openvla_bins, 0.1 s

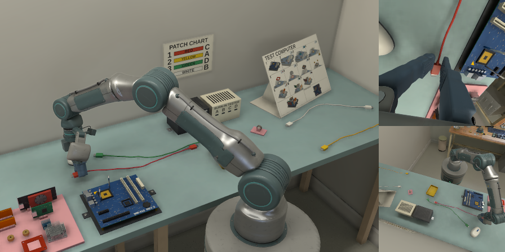R -380 165 1616, 10 92 37, 51 27 -82, 16. Base. Camera 1909, 2 -83 -56

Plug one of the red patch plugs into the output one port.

128 123 125 129 126 130 0 128 128 128
